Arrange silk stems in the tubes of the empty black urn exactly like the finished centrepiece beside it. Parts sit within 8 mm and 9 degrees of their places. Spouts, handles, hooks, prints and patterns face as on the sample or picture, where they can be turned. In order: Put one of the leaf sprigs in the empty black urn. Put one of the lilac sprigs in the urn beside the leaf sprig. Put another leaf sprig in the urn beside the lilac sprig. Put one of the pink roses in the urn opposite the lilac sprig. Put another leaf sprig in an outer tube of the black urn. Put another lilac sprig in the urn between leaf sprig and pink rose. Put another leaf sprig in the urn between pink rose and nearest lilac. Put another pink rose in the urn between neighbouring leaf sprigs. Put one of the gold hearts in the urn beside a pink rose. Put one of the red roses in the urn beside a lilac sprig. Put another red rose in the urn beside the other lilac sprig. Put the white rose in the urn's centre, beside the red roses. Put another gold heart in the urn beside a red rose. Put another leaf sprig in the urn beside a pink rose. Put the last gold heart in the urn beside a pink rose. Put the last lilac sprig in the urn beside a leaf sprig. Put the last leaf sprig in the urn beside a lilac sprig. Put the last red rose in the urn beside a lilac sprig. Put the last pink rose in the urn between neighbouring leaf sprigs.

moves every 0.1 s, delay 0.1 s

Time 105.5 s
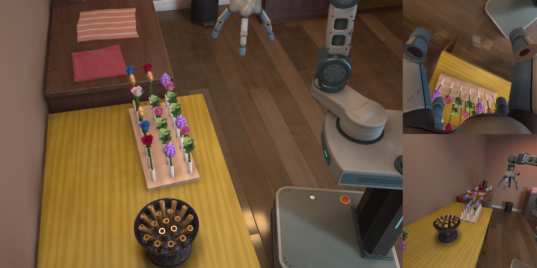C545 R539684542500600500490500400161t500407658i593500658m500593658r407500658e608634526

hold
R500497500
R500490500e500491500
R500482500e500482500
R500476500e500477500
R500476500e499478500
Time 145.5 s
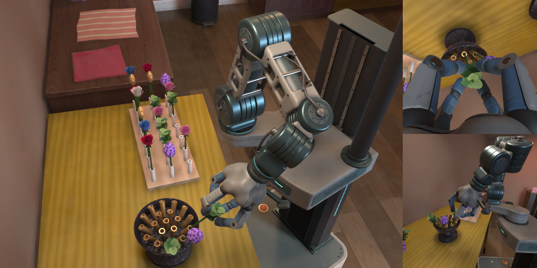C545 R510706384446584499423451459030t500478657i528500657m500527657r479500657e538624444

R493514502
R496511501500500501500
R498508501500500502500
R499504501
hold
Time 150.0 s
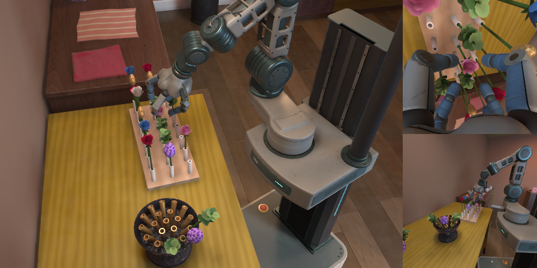C545 R472717492459590516421456543050t500466658i536500658m500535657r466500658e555620501

R494514502t500513500i488500500m500488500r513500500
R497508502t500506500i489500500m500490500r506500500
R498504501t500505499i495500500m500495500r506500499
Ri499500499m500499499
Rt500506497i493500496m500494497r509500496
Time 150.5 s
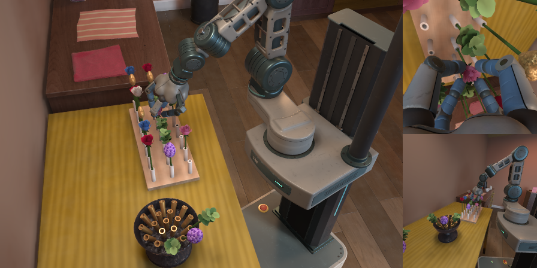C545 R470721493459590516421456543028t500478658i526500658m500525657r476500658e552620500

Rt500509496i487500494m500488494r514500494
Rt500511495i484500493m500485493r517500492
Rr516500493
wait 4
R499499500
R499493500
R499484500
R500473500
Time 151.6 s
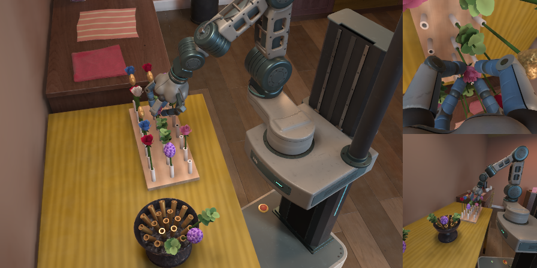C545 R470718493459590516421456543026t500479657i524500657m500524657r478500657e553620501

R500466500
R500460500t500508497i487500495m500487495r514500494
R500457500499499499500t500509497i485500494m500486494r515500493
R500452500498498499500t500509496i485500493
R500448499497496498500
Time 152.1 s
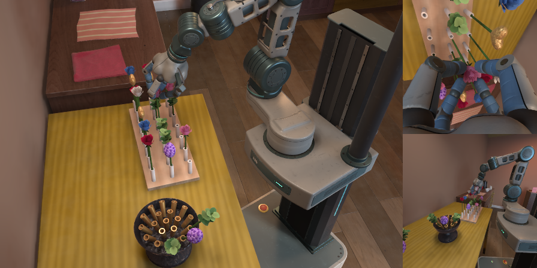C545 R470697493459590513420457543026t500479657i524500657m500524657r478500657e562621505

R501448493496494497500
R504451483494492496500
R505460470493490495500
R505470459492490495500
R502481451492490494500
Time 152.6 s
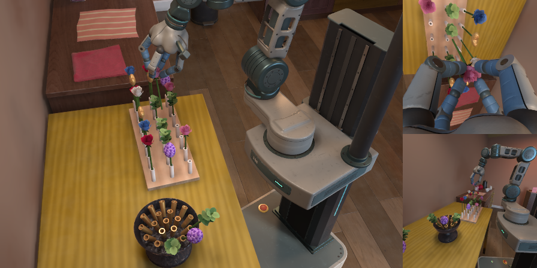C545 R472674481464593498412467534026t500479657i524500657m500524657r478500657e563622504

R498489447492489494500
R494497446491489495500
R491504446491489495500
R488510448490490495500
R485516449490490496500
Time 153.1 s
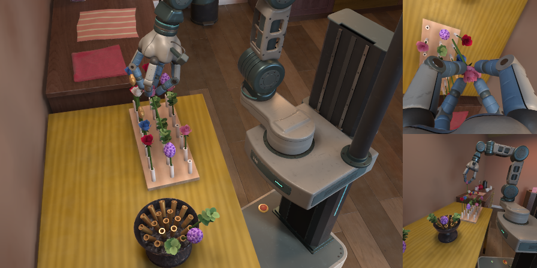C545 R469672454475594479404479521026t500479657i524500657m500524657r478500657e549620498

R483521451490490496500
R481525453490490496500
R479529456489490496500
R478532459490490496500e456512485
R481532462492493497500e461515486
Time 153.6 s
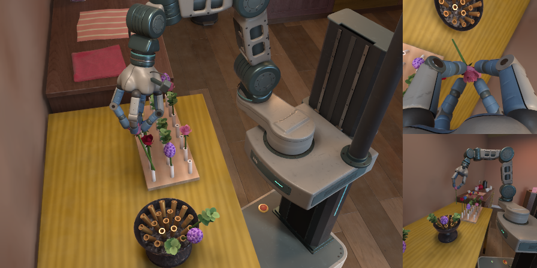C545 R459685430487591460401488507026t500479657i524500657m500524657r478500657e528623490

R486532466494495498500e470513486
R494527475496497499500e483507489
R500521484
R502511493498500500500
R502504498499500500500t500507497i487501494m500487494r513501494
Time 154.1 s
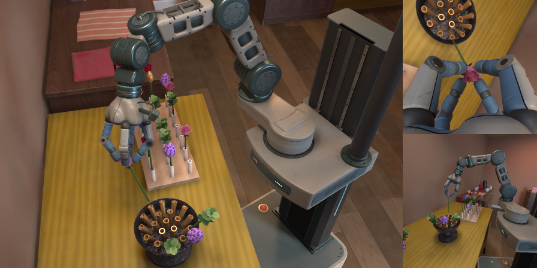C545 R456697419491588454400491502026t500479657i524500657m500524657r478500657e519627485

Rt500505498i490501495m500490495r511501495
Rr511501495
Ri489501496m500490496r511501495
R500501499i489501496r511501495
R501503499500501502500
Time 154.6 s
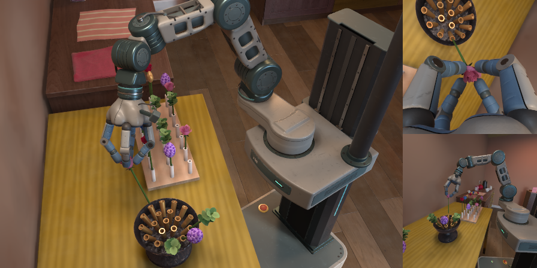C545 R456697419491588454400491502027t500479657i525500657m500524657r478500657e520627485

R503505498
R505508497
R504511496
R505514494
R506515494
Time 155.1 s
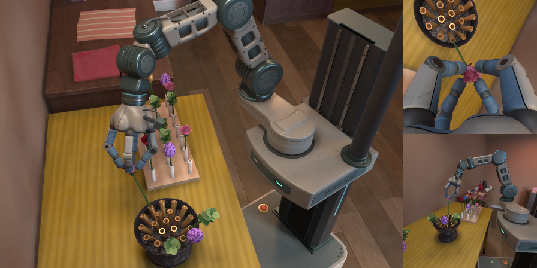C545 R458702417489588454401489503027t500479657i525500657m500524657r478500657e521627485

R506515494499500500500
R504512496
R503510498499500499500
R501506498499500499500
R500503499
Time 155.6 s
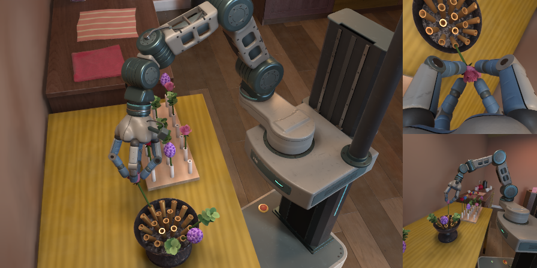C545 R460708415490588453401490503026t500479657i525500657m500524657r478500657e521627484

hold
hold
R500499500t500503499i494501498m500495498r505501498
R500498501t500501500i501500500m500499500r501500500
Rt500498500i502500500m500502500r498500500
R500497502t500496500i504500500m500504500r496500500
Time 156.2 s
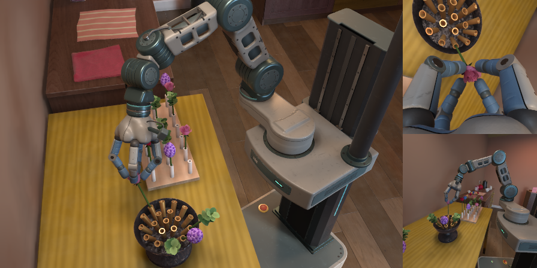C545 R460708415490588453401490503029t500478657i527500658m500525657r476500658e521627484

R501492504t500488500i510500500m500511500r489500500
R502486508t500482500i515500500m500517500r483500500
R504478515500499501500t500486500i511500500m500511500r487500500
R506472523500497502500t500493500
R511473533500493505500
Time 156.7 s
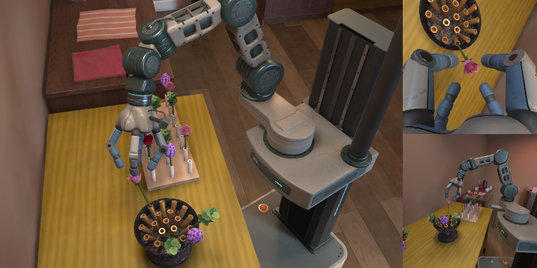C545 R461699421489587452401489502062t500460657i540500658m500540657r460500658e526625488

R515478540501489509500
R517483544501487511500
R518488545501486511500
R517493545501485510500
R517497544501485510500
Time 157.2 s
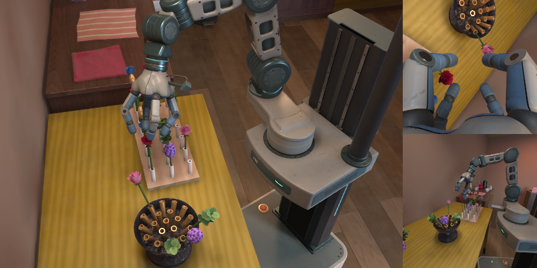C545 R470690444484585450407470479062t500459657i541500658m500540657r459500658e543622500

R517501543501485511500
R517505541501485511500
R515510540501485511500
R511514539501486511500
R508519537501486511500
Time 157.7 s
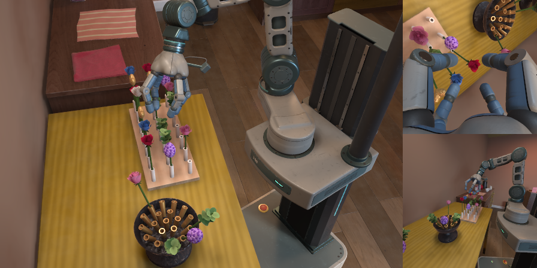C545 R478694465480582447424453456062t500459657i541500658m500540657r459500658e555621506

R504523534501486511500
R500527531501485511500e493509514
R496529528501485511500
R494532525501487511500
R491534522501489510500
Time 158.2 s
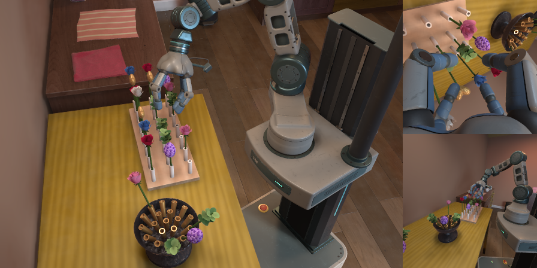C545 R478708481478579442448440438062t500459657i541500658m500540657r459500658e550625513

R491531514501493506500
R493523506501497503500
R496512500
hold
R500500500500500500500
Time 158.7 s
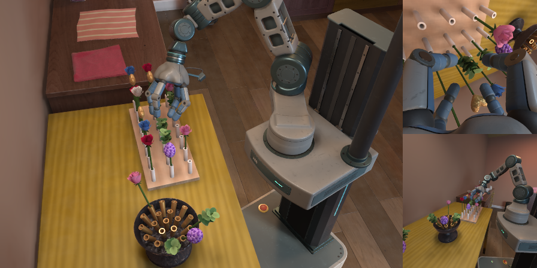C545 R475718485477578441457438435062t500459657i541500658m500540657r459500658e544629517

hold
hold
R498507494t500505500i494500500m500495500r506500500
R496515488
R496517486t500505500r506500500
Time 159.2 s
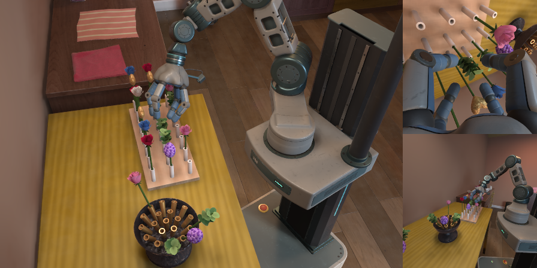C545 R474721482478578441457438435055t500463657i537500658m500537657r463500658e542630516

R496514490t500505500i495500500m500495500r505500500
R498507495t500502500i497500499m500497500r504500499
R500503498t500505498i491500497m500492498r509500497
Rt500502499i497500499m500498499r504500499
Rt500505499i493500498m500493498r507500498
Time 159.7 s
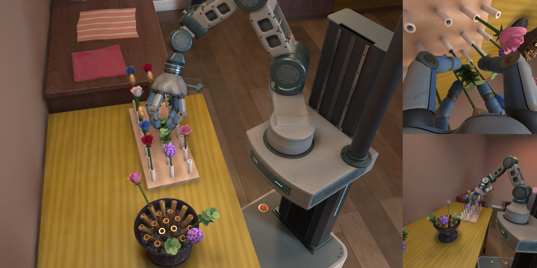C545 R473725480478578441457438435045t500468657i529500656m500531657r472500656e540630515

Rt500508498i490500497m500488496r511500496
Rt500499501i497500500m500502501r503500500
Rt500497502i497500501r503500501
Rt500496502m500504501
Rm500503501r503500500
Rt500500499i497500500m500501500r503500500
Rt500502499i497500500m500499500r503500500
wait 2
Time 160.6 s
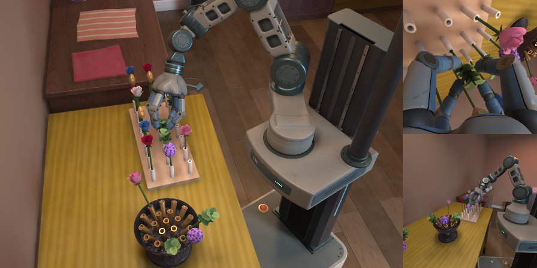C545 R473724480477578441457438435047t500467658i526500658m500533658r473500658e540630515

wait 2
R499493499
R499484499
R500473499
R500466499
R501467499
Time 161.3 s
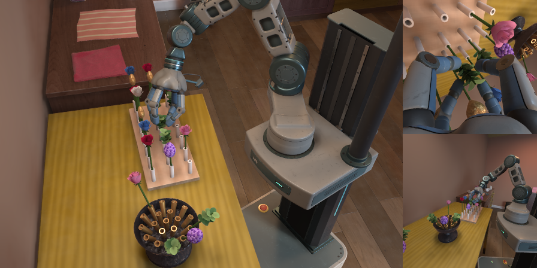C545 R473716480477578441457438435047t500467658i526500658m500533658r473500659e544627514

R502471500501500500500
R506474502
R512474503502500500500
R516469499504501499500
R518464490507502498500
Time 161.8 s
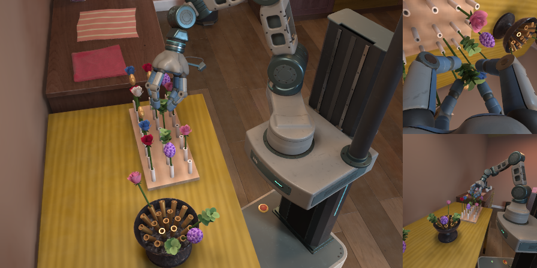C545 R476701480477579444456440433047t500467658i526500658m500533658r473500659e554623511

R512463475509503497500
R504464463511504497500
R497468455511505497500i497500501r504500500
R493473451511505497500i497500500m500499499r503500500
R490476449511505497500i497500500
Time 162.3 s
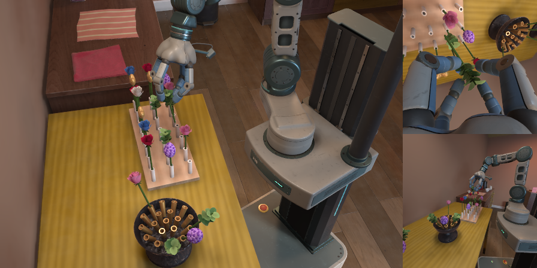C545 R480683464478589460448455427047t500467658i526500659m500533658r474500659e560620503

R487479448510505497500i496500499m500498499r505500499
R486482448508505497500r506500498
R486484448507506498500i495500499m500498500r507500498
R485488447506506498500
R485491446506507498500
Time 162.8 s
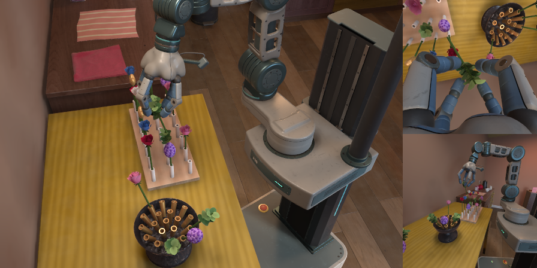C545 R473674438480595477439470427047t500467658i526500659m500533657r475500659e541621493

R484496446505507499500
R485501446505507499500e464509447
R485507448504507499500
R485512448503508499500
R484516449503509499500
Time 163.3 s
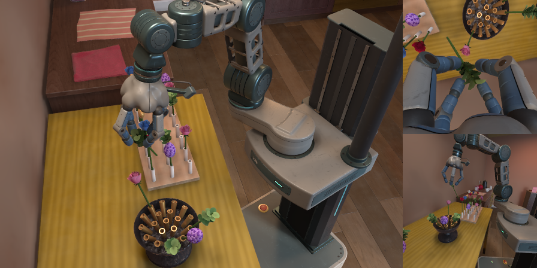C545 R465673410482598488429479433047t500467658i526500660m500533658r475500659e523624465

R484520450502509499500
R484523452501509499500
R484525454501509499500
R485528454501509499500
R486530455501509499500
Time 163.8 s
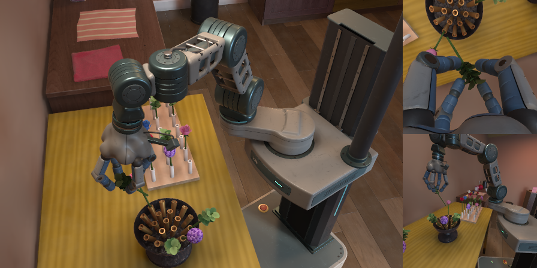C545 R457685385485599493418484445047t500467658i526500660m500533658r475500659e511632437

R489529461500507499500
R492527467500505500500
R498523480e494522484
R501518493
R502510501
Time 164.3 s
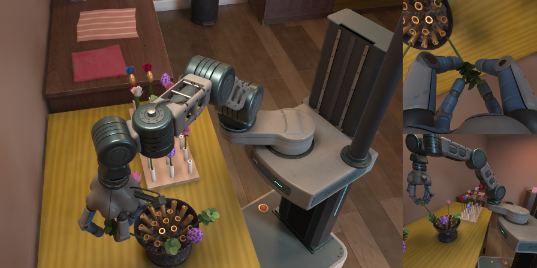C545 R454699368486599496413486453047t500467658i526500660m500533658r475500659e507642424

hold
hold
hold
hold
hold
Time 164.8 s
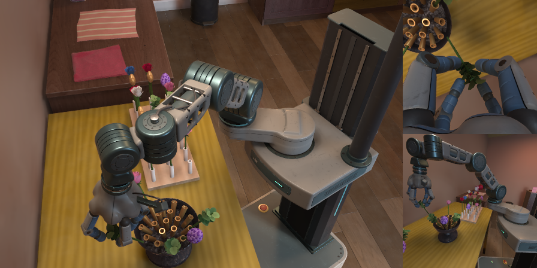C545 R454700369485599496413485453047t500467658i526500660m500533658r475500659e507643425

R498500500503499498500
R499501500506499497500
R500502499506499497500
R502503501505499498500
R503506504
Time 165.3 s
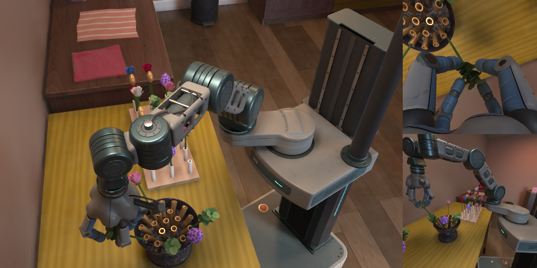C545 R454701368489599502413491451047t500467658i526500660m500533658r475500659e506640418

R504510504
R505513506
R507514507
R507514505
R505514505
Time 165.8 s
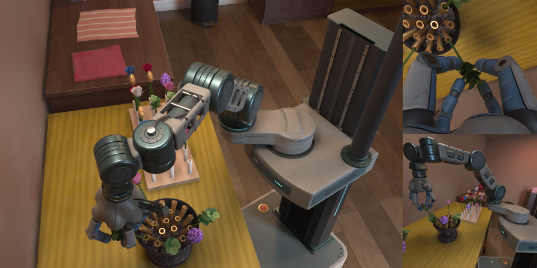C545 R457707371489599504413493451047t500467658i526500660m500533658r475500659e507644423

R503511503501500499500
R501509502i494500498m500501500
R500507500i493500498r505500499
Rr505500498
hold
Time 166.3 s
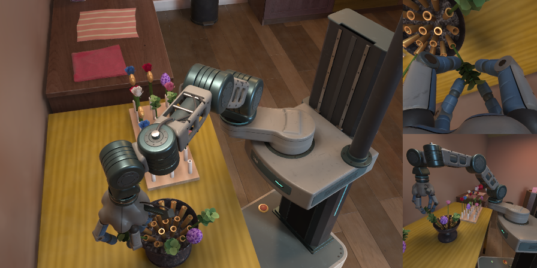C545 R459711373490599505413493451048t500467658i525500659m500533657r474500660e507646425

R499502499m500499500r506500498
Ri495500498
hold
hold
Re499494502
Re499489503
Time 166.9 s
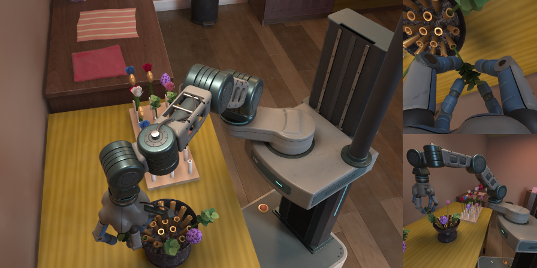C545 R459711373490599505413494451047t500467658i525500659m500533658r474500660e507645425

R499502500500500499500e498488503
Ri498500499r503500499e498491502
R499501500i501500500m500501500r499500500
R499500499t500497500i503500500m500503500r497500500
R499499499t500495500i504500500m500505500r495500500
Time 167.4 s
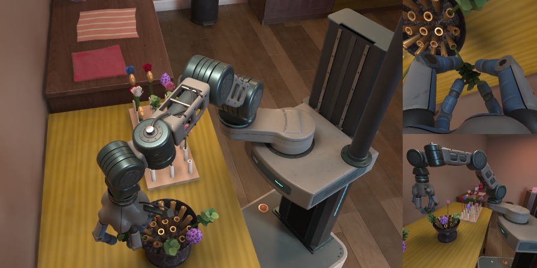C545 R458711372491599505413494451049t500466658i526500659m500534658r472500660e506641426

R500493499t500489500i519500499m500511500r482500498
R502485500t500494500i515500499m500506500r485500498
R503479505t500498500i510500499m500502500r491500498
R504476513i502500499r499500499
R505474526500499501500
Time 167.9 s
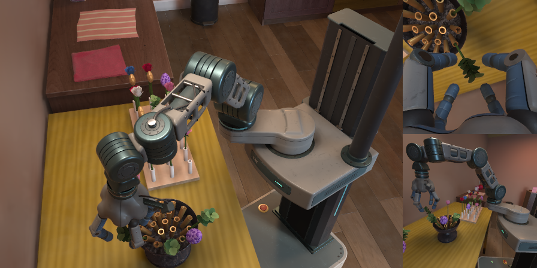C545 R459703374491599504413494451064t500459658i541500658m500541658r458500658e508636427

R507473539499499501500r502500500
R508473548497498501500
R508474552496498502500
R508475552496497502500
R508477552496497502500
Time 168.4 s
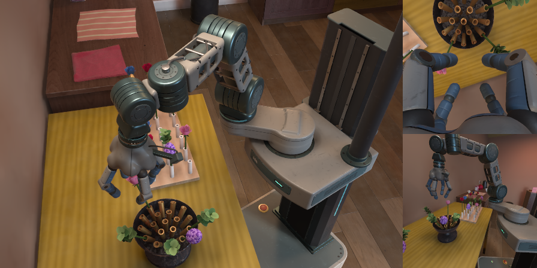C545 R463689398487599498416488448063t500459658i541500658m500541658r460500658e517626453

R508480553495497503500
R508482555495496503500
R509484555495496503500
R509487555495497502500
R508490556494497503500
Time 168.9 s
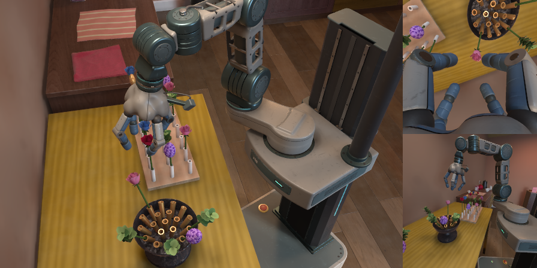C545 R468680426481597488420478444063t500459658i541500658m500541658r460500658e533621483

R508493557494496503500
R508497557495496503500
R509501556495497503500
R509504556495497504500
R508506557495497504500
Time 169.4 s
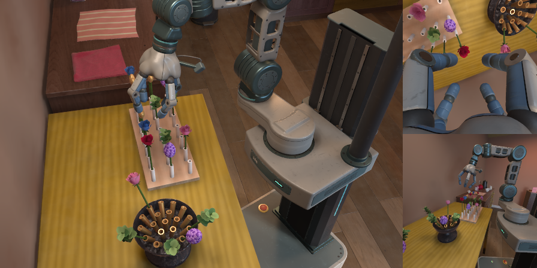C545 R472679456475594477426466442063t500459658i541500658m500541658r460500658e553620500

R508509556496496504500
R507512555496496504500
R507515555495496505500e517500509
R506517555495497505500
R507518555496497505500
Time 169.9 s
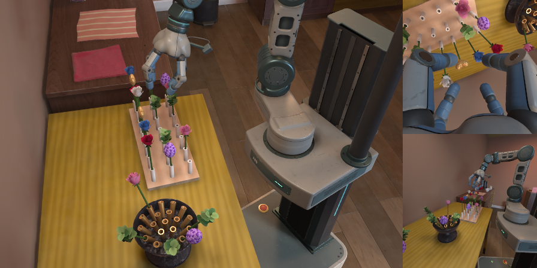C545 R476686485469589468433455441063t500459658i541500658m500541658r460500658e565620504

R505520554497497505500
R504523553497497506500
R503524553497497506500
R503526551497497506500
R501528550498497507500
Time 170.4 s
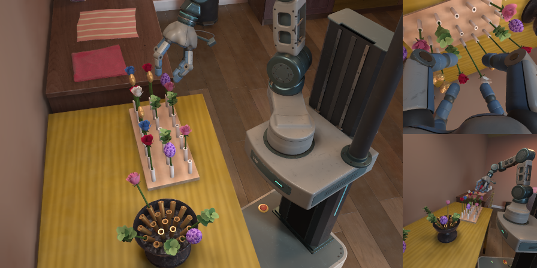C545 R478697512462583460442445440063t500459658i541500658m500541658r460500658e561622513

R501530549498497507500
R500531549498497506500
R499532545499498504500
R498532542500499503500
R497528531
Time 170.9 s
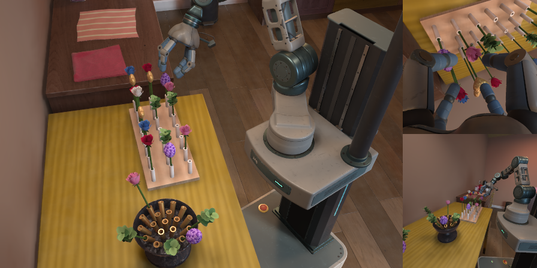C545 R478713536456578455451438439063t500459658i541500658m500541658r460500658e553631532

R495523519500500501500
R496515509
hold
hold
hold
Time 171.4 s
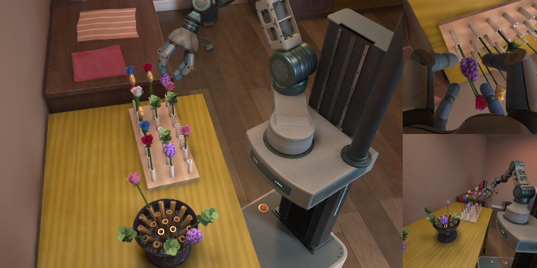C545 R477720542456578455452437439063t500459658i541500658m500541658r460500658e550635537

R499500499
hold
Rt500504500i497500500m500497500r503500500
R497505497t500506500i494500500m500495500r505500500
R493512494t500506500m500495500r505500500
R490516492499500499500t500506500i495500500m500495500r505500500
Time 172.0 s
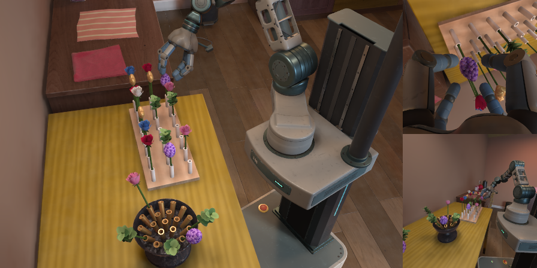C545 R476722541455578455452437439055t500464658i537500658m500537658r463500658e549635537

R491515492t500505500i495500500m500495500r505500500
R495509495t500502499i497500499m500498499r502500499
Rt500506498i492500498m500492498r508500498
Rt500502499i498500499m500498499r502500499
R500500500t500505499i494500498m500494498r506500498
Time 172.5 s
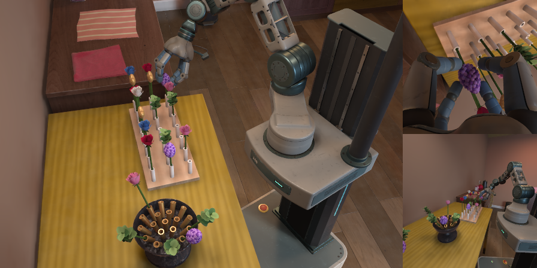C545 R473727538456578455451437439040t500471657i529500657m500530657r470500657e546636538

Rt500498501i501500501m500501501r499500501
hold
Ri497500501r503500501
Ri497500501r503500501
hold
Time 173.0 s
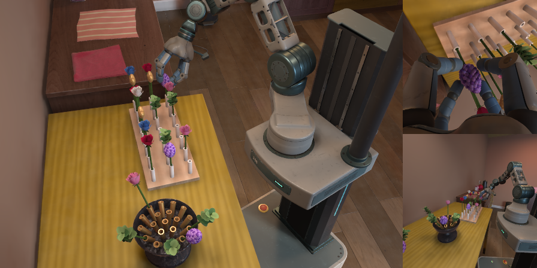C545 R473727538456578455451437440041t500470657i527500657m500530657r472500657e546636538

Ri497500500r503500500
Ri497500500r503500500
hold
Ri497500500
Ri497500500r503500500
hold
Ri497500500r503500500
Rr503500500
Ri496500499
hold
R499499500
R499493500
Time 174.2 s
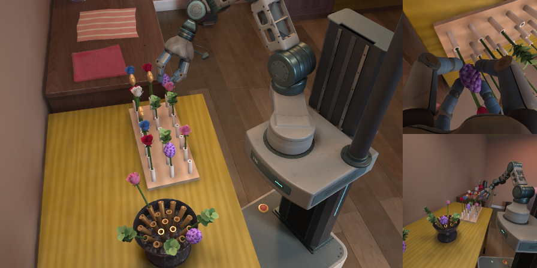C545 R473726538456578455451437440042t500470657i525500659m500530657r475500659e546636538

R499484500
R499473500
R500465500
R500459500
R501455500500500501500
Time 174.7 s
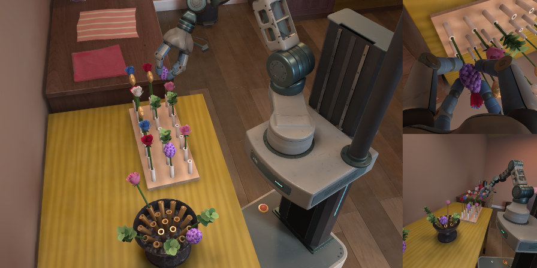C545 R473714539456578455451437439042t500470657i525500659m500530657r475500659e549632534

R501451498500499502500
R502448494501498504500
R501451483502498505500
R501458471502498505500
R502469459502498504500
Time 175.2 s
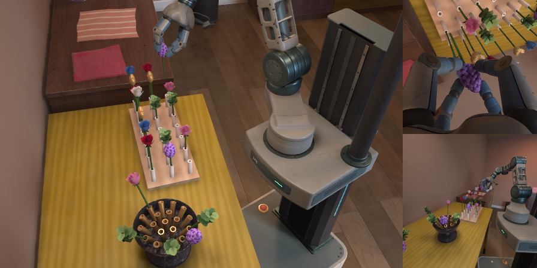C545 R473689534452577457455437437042t500470657i525500659m500530657r475500660e554626525

R505478451503497503500e524487466
R509485447503497502500
R514489447503498501500
R514492447502498499500
R514493446502498497500
